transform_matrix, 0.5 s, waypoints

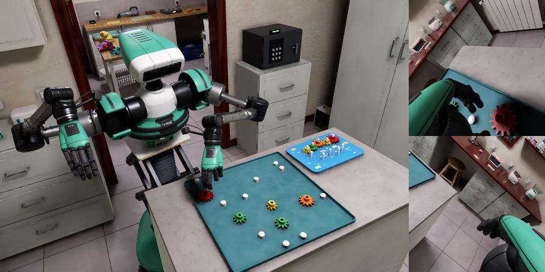R 359 -381 1148, 0 -1 -100, 100 -8 0, 96, tips 15 -12 123, 21 106 124, 4 106 125, -13 107 122, -28 104 102. L 467 -20 951, 1 1 -100, -74 67 0, 36, tips 15 -21 124, 24 -72 126, 6 -72 125, -10 -41 66, -21 -39 59. Base. Camera 1177 -467 1665, -72 45 -52, 57 82 -7
right matrix: 0.084 0.996 -0.004 0.359 0.996 -0.084 -0.005 -0.381 -0.006 -0.003 -1.000 1.148; gripper: 0.096; thumb: 0.015 -0.012 0.123; index: 0.021 0.106 0.124; middle: 0.004 0.106 0.125; ring: -0.013 0.107 0.122; little: -0.028 0.104 0.102
left matrix: -0.668 -0.744 0.008 0.467 -0.744 0.668 0.008 -0.020 -0.012 -0.001 -1.000 0.951; gripper: 0.036; thumb: 0.015 -0.021 0.124; index: 0.024 -0.072 0.126; middle: 0.006 -0.072 0.125; ring: -0.010 -0.041 0.066; little: -0.021 -0.039 0.059
base: 0.000 0.000 0.000

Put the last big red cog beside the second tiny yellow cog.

right matrix: 0.084 0.996 -0.004 0.359 0.996 -0.084 -0.005 -0.381 -0.006 -0.004 -1.000 1.148
left matrix: -0.694 -0.720 0.009 0.458 -0.720 0.694 -0.001 -0.037 -0.006 -0.007 -1.000 0.923; gripper: 0.037; index: 0.024 -0.073 0.126; middle: 0.006 -0.073 0.125; ring: -0.010 -0.041 0.065; little: -0.021 -0.039 0.060
